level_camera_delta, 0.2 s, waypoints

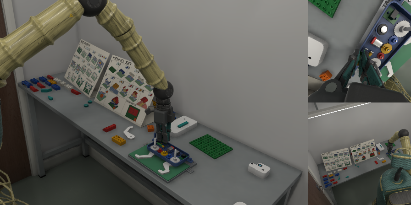R 68 723 1155, 5 100 -4, -53 0 -85, 9. Base. Camera 781, 1 43 90, 100 -3 0

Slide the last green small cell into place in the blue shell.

R500496499500501500491 B500500500
